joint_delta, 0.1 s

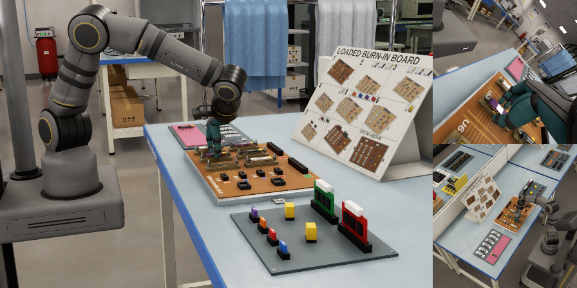R joints 60 23 39 101 22 75 -119, 409 -69 838, 1 2 -100, 1 100 2, 22, tips 13 22 105, 19 56 105, 3 57 106. Torso joints 395. Base. Camera 119 -1230 1185, 24 94 -26, 97 -25 -3

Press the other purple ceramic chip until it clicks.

R501496501499501504501499t500500500i500500500m500499500
